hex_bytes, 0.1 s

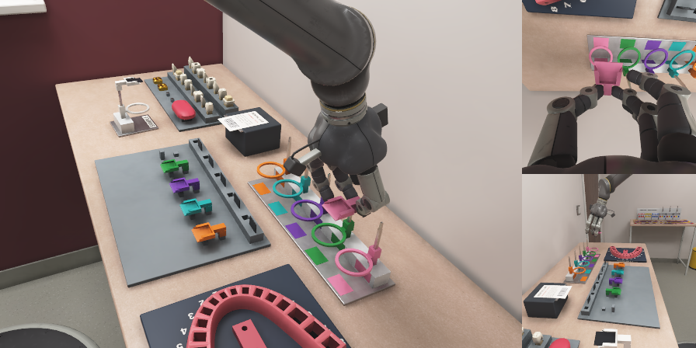R 171 414 560, 28 94 20, -45 -5 89, 9, tips 0 -20 176, 30 38 178, 0 13 177, -30 38 178. Base. Camera 1463, 2 56 83, 100 -4 0

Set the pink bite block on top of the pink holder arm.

7747BD859800800800FFF800800800800800800800800800800800800800800800
